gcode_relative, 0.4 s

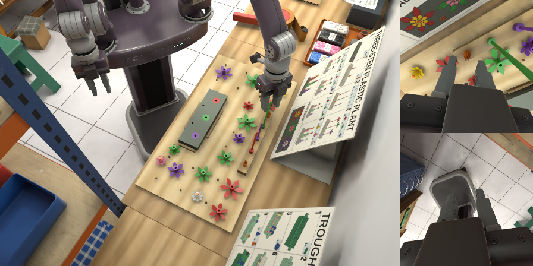R 270 -239 134, 14 -3 -99, -19 -98 0, 32. L 525 230 83, 14 0 -99, -3 -100 0, 32. Camera 937 -208 873, -46 21 -87, 43 90 -1

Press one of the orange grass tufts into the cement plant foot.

T2 G91 G1 X5.5 Y-1.5 Z-32.9 A-0.2 B-0.4 C0.5 S32.4
